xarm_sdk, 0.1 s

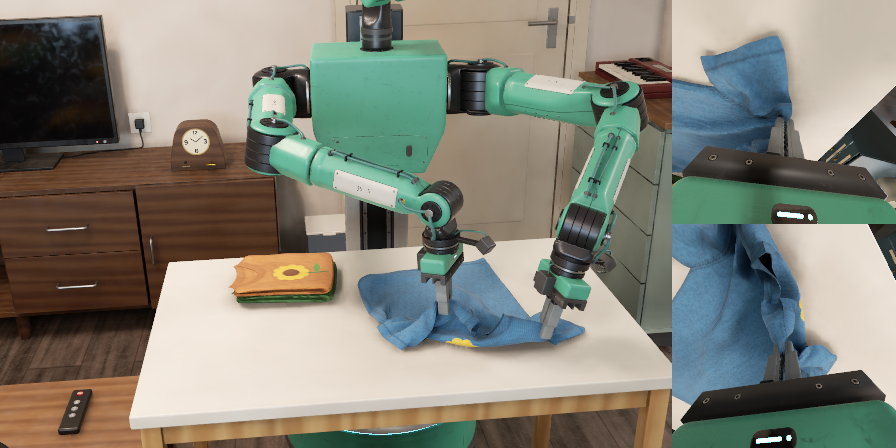R 668 100 839, 3 7 -100, 90 -43 -1, 4. L 727 277 816, 5 -26 -97, 97 23 -1, 3. Base. Camera 2009 -78 1586, -92 -2 -39, 0 100 -3
right.set_servo_cartesian([668.5, 100.3, 839.0, -179.6, -4.1, 64.4])
right.set_gripper_position(30)
left.set_servo_cartesian([726.8, 276.5, 816.0, -179.4, 15.1, 103.5])
left.set_gripper_position(20)
base.move(0.0, 0.0, 0.0)

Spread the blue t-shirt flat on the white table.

right.set_servo_cartesian([674.2, 98.5, 837.9, -179.6, -4.1, 64.4])
right.set_gripper_position(49)
left.set_servo_cartesian([726.5, 275.5, 816.7, -179.5, 14.7, 103.0])
left.set_gripper_position(34)
base.move(-0.1, 0.1, 0.0)
